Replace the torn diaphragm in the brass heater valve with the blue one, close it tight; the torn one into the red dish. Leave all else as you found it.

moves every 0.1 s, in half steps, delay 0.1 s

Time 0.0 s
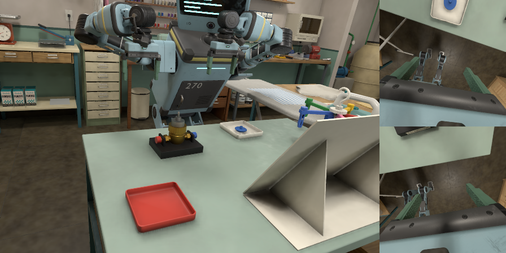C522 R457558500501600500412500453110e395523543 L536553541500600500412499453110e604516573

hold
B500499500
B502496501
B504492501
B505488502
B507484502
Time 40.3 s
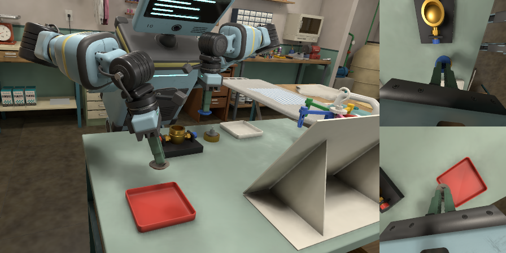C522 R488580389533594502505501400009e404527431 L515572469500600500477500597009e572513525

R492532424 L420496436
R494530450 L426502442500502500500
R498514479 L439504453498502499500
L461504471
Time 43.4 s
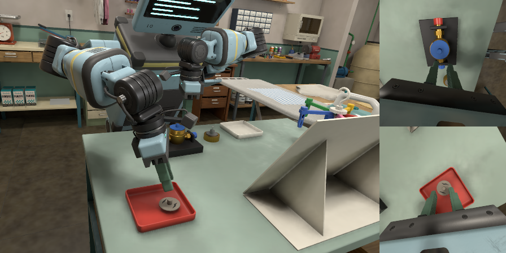C522 R494584378534594501505500400030e417532429 L504577460500600500481500598022e559517513

R418480541500500513500 L577502560
R412490545500500518500 L577504560501504498500e568498564
R411494546501500521500 L566514552503504499500e557504556
R411494546500500522500 L547530535502504501500e540512536
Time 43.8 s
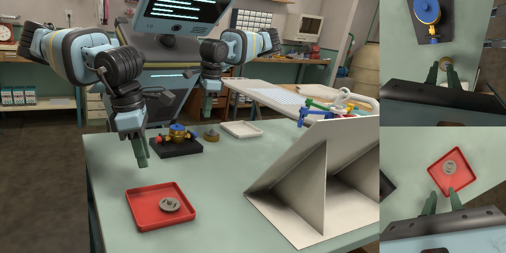C522 R477578386525597501505500400030e401526432 L521578474500600500485500599022e576516527

R412494545500500522500 L527532518e522512518
R414494541500500522500 Le507508504
R428496535501500521500
R449496525500500518500
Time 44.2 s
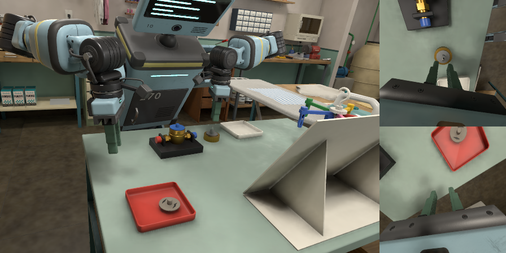C522 R458576396510600500505499400030e387524437 L528583479500600500487500599022e582519532

R470498514500500513500 L500500500
R488498505
R497500501
hold
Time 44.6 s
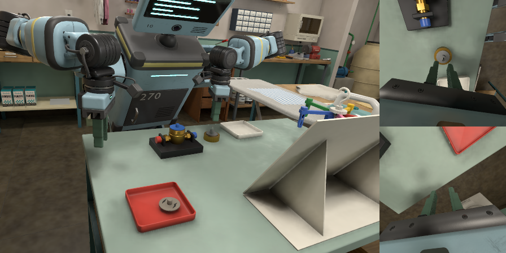C522 R451576400501600500505500400030e383523439 L528583479500600500486500599022e582519532

hold
hold
L500524500
L499546502
L499548502
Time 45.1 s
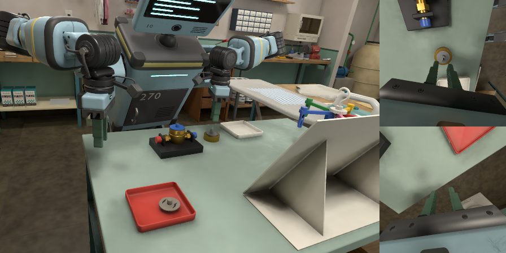C522 R450576400500600500505500400030e383523439 L528585479500600500486500599022e582520532

L500538500
L500522500
hold
hold
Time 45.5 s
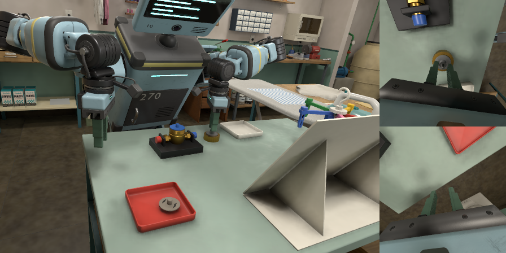C522 R451576400500600500505500400030e384523439 L528593479500600500486500599022e583524530

hold
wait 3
L500500500500500500478
hold
hold
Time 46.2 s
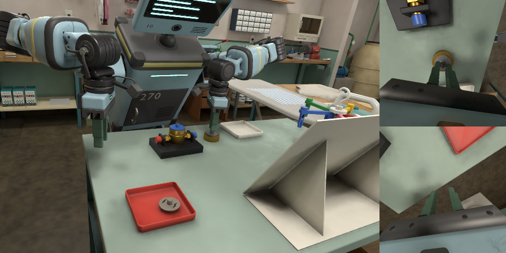C522 R451576400500600500505500400030e384523439 L528593479500600500486500599008e583524530

hold
L500482500
L500452500
L500424500
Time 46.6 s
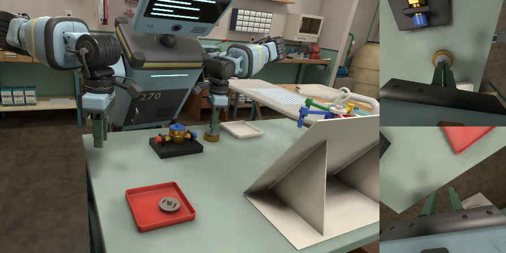C522 R451576400500600500505500400030e384523439 L528590479500600500486500599004e583523530

L500406500500498500500
L497400496500496500500
L491400491500494500500
L473416477501492498500e460456491
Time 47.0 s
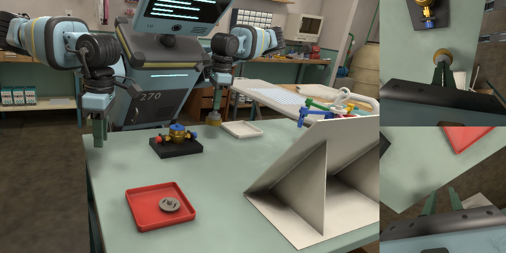C522 R451576400500600500505500400030e384523439 L527573479499600500485500599004e581515534

L449442460501492498500e440462464
L429468445498492499500
L419488438498492499500
L419498438500492500500
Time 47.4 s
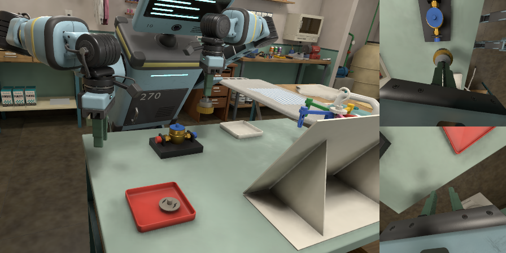C522 R450576400500600500505500400030e384523439 L517559471500600500479500598004e569508527

L419502438500492500500
L428508443
L442516455
L464516470497500501500
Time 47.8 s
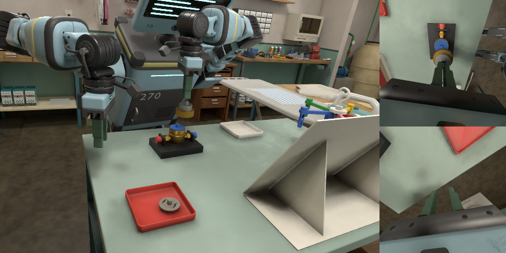C522 R450576400500600500505500400030e384523439 L500559458501600501474499597004e551509514

L484508487
hold
L502498501
hold
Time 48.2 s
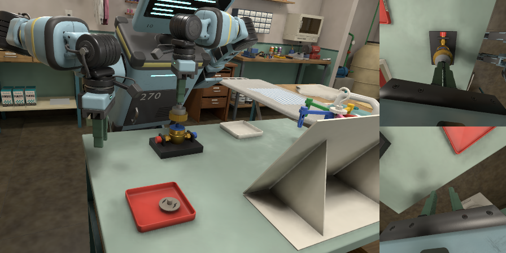C522 R451576400500600500505500400030e384523439 L495561454500600500474500597004e546511511

hold
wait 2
L500524500
L500546500
L499544502
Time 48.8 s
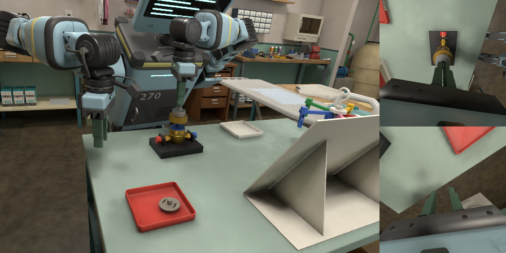C522 R450576400500600500505500400030e384523439 L495565454500600500474500597004e547511511

L500532500
L500526500
L499524502
L499516502
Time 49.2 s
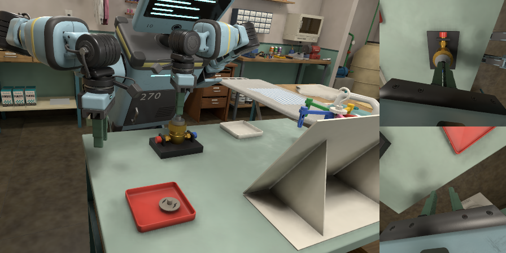C522 R450576400500600500505500400030e384523439 L495572454500600500474500597004e548514509

L500506500
hold
hold
L500502500500500500540
L500502500500500500540
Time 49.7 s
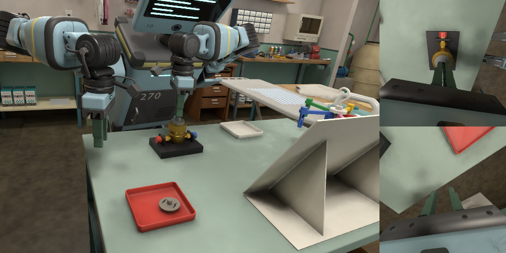C522 R451576400500600500505500400030e383523439 L495573454500600500474500597004e548515509

L500502500500500500540
L500500500500500500540
L500500500500500500534
hold
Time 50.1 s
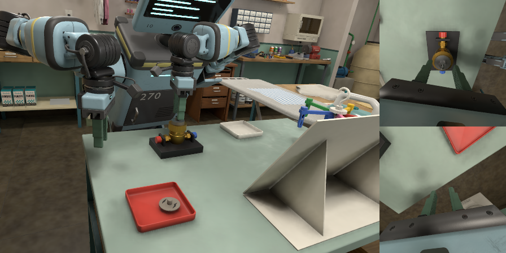C522 R451576400500600500505500400030e384523439 L495574454500600500474500597057e548515509

hold
hold
L500512500500494500500
L500534500500480500500
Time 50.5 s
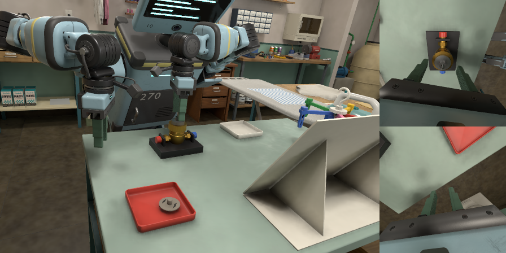C522 R451576400500600500505500400030e384523439 L495574454500600500474500596070e548515509

L502548501500472500500
L502546501500470500500
L500532500500476500500
L500514500
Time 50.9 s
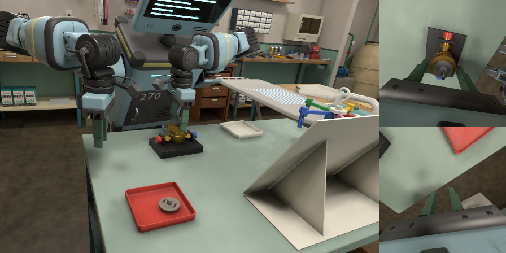C522 R451576400500600500505500400030e384523439 L496582454500600500457500590070e549518508

hold
hold
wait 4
L500500500500500500460
L500500500500500500460
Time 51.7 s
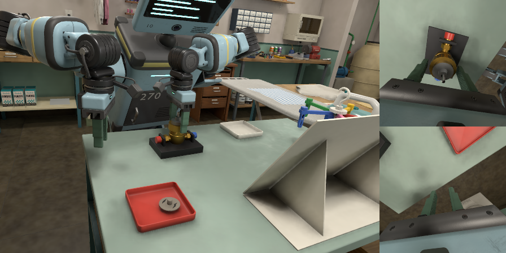C522 R451576400500600500505500400030e384523439 L496584454500600500453500588070e549518508

L500500500500500500460
L500500500500500500490
L498500499500526500490
L498502499500574500490
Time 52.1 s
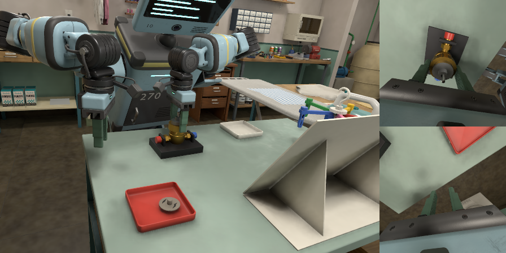C522 R451576400500600500505500400030e384523439 L496584454500600500453500588058e549518508

L498504499500608500500
L498506499502618501500
L497506501502618501500
L497506501502620501500
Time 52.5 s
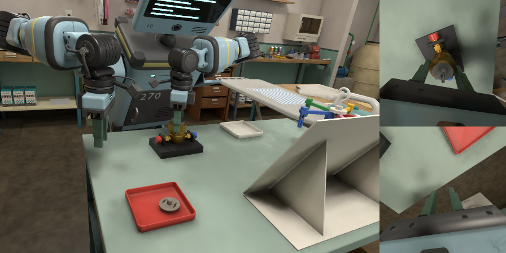C522 R451576400500600500505500400030e384523439 L496584454500600500520500598058e551523506

L499506502502622501500
L499506502502620501500e507524495
L499506502502620501500
L499506502502620501500
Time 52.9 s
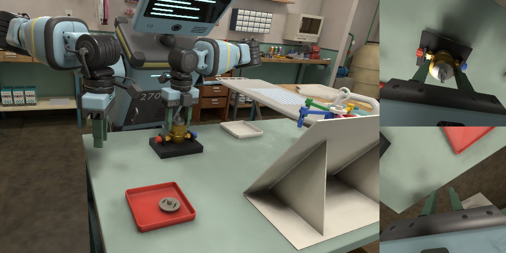C522 R450576400500600500505500400030e383523439 L496584454500600499589500546058e553528505

L499506502502620501500
L501506503502620501500
L501506503503620499500
L501506503503620499500
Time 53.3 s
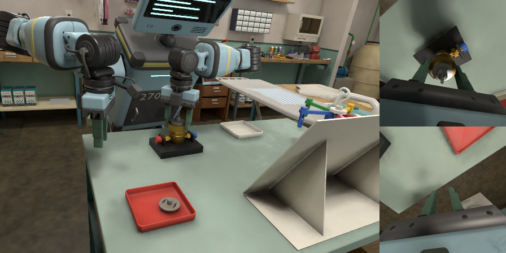C522 R450576400500600500505500400030e383523439 L496584454500600499591500459058e554533504

L501506503503620499500e498516495
Re502506496 L501506503503620499500
L502508501503620499500
L502508501503620499500
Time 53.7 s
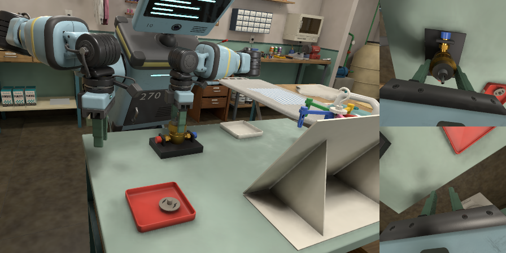C522 R451576400500600500505500400030e384523439 L495585454500600499525499403058e554536503

L502508501503620499500
L502508501503620499500e497510496
L503508499501620498500e497510496
L503508499501616498500e497512496
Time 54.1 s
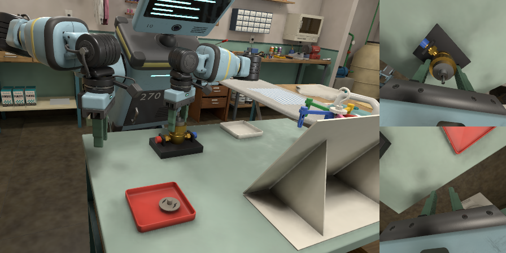C522 R451576400500600500505500400030e383523439 L496585454499600500440499420058e554539503

L503508499501614498500e499512497
L503508499501614498500e499508497
L501508498501614498500
L501508498500614500500
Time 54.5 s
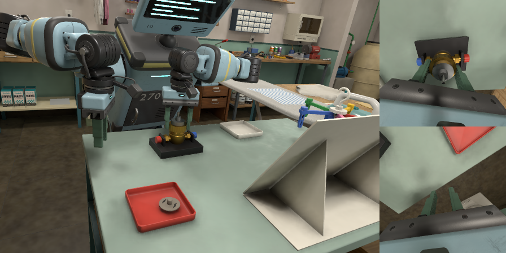C522 R450576400500600500505500400030e383524439 L496585454500600500400500494058e554541503

L501508498500600500500
L501508498500558500500
L501508498500520500500
hold
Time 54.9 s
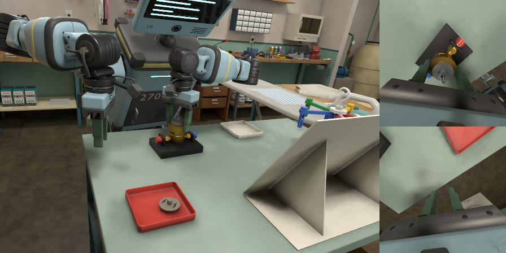C522 R450576400500600500505500400030e383524439 L496585454500600500418500557058e554542502

hold
L501508498500500500510
hold
hold
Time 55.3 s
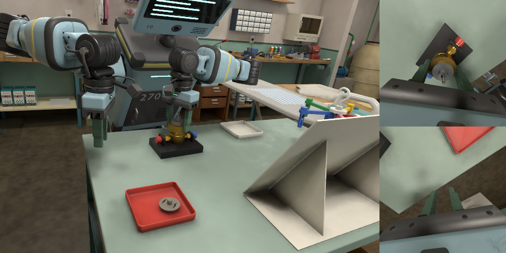C522 R450576400500600500505500400030e383524439 L496585454500600500419500559064e554543502

hold
L499498502500486500500
L499498502500442500500
L500498500501402498500
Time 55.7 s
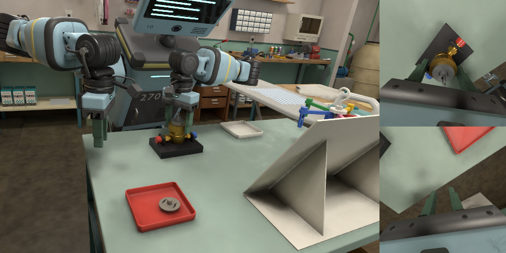C522 R451576400500600500505500400030e383524439 L496586454500600500417500555068e554543502

L500496500501386498500
L498496499500384500500
L498498499498384499500
L500500500500382500500
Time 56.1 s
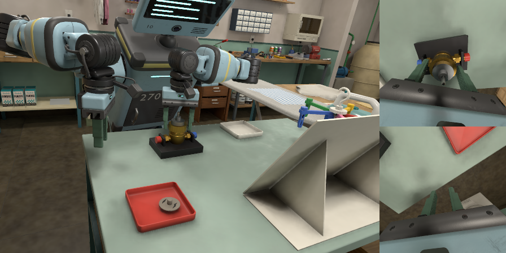C522 R451576400500600500505500400030e383524439 L496585454500600500402500479068e554541502

L500500500500384500500e499486502
L500500500500384500500
R500500500 L500500500500384500500
L502500501500384500500
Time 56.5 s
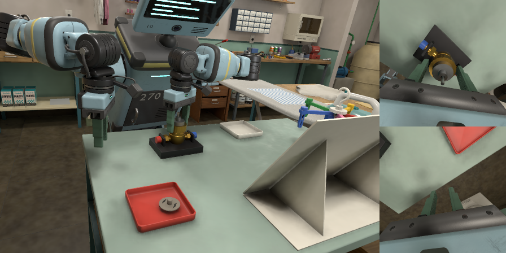C522 R451576400500600500505500400030e383524439 L496585454500600500454500411068e554538503

L500500500500384500500
L500500500501382498500e496482503
L500500500501384498500
L500500500498384499500
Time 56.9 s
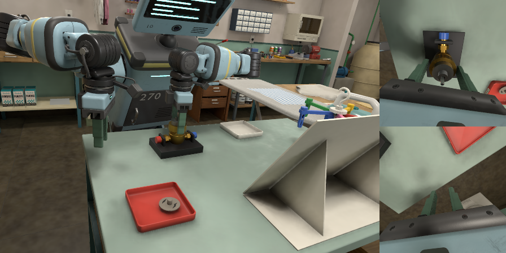C522 R451576400500600500505500400030e383524439 L496585454500600501539501408068e554536503

L500500500498384499500
L500498500500384500500e499478506
L500500500500382500500
L500500500500384500500
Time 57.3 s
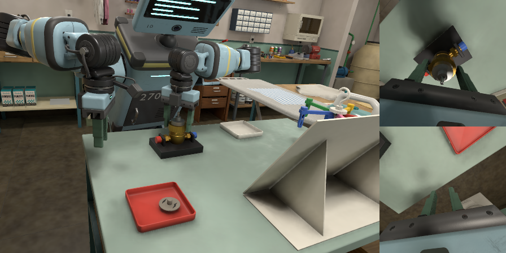C522 R451576400500600500505500400030e383524439 L496585454500600500596500471068e553532504

L500500500500384500500
L500500500501384498500
L500500500501384498500
L500500500500384500500
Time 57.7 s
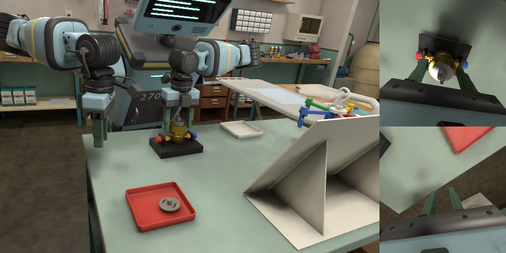C522 R451576400500600500505500400030e383524439 L496585454500600500584500555068e552528505

L500500500498384499500e491468509
L500500500501384498500
L499500502501384498500
L500500500500398500500
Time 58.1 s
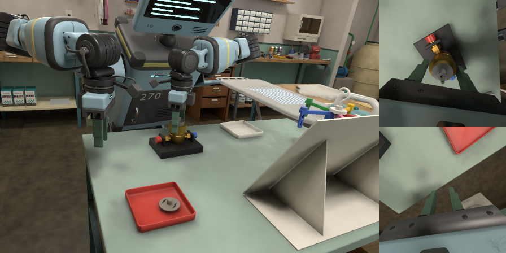C522 R451576400500600500505500400030e383523439 L496585454500600500511500599068e550522507

L500500500500442500500
L500500500500482500500
hold
hold
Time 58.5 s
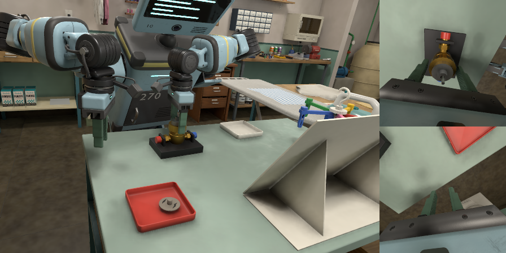C522 R451576400500600500505500400030e383523439 L495585454500600500464500593068e549519507

L500500500500500500460
L500500500500500500460
L500500500500500500460
L500500500500500500490
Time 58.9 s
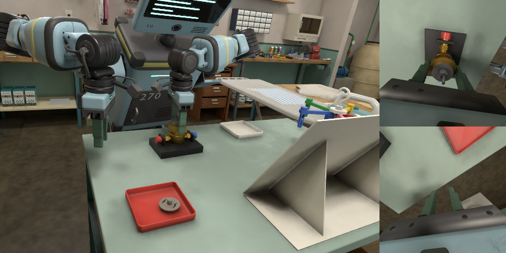C522 R451576400500600500505500400030e383523439 L496585454500600500464500593058e549519507

L500500500500514500490
L500500500500558500490
L500500500500598500500
L500502500500614500500
